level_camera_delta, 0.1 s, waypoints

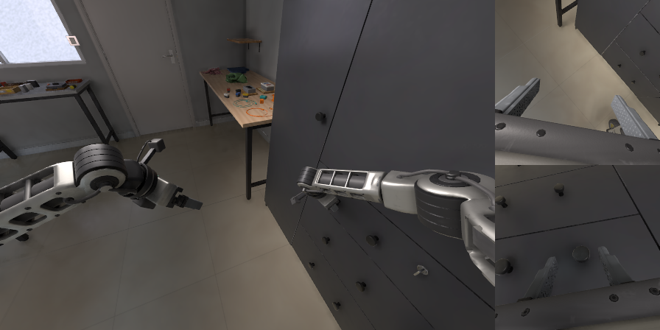R 307 527 425, 58 79 22, -40 3 92, 62. L -179 357 307, 27 85 45, 86 0 -51, 110. Base. Head 6 39. Camera 628, 0 63 78, 100 0 0

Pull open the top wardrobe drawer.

R542531518505504498500 L499500500500501501500 B500500500
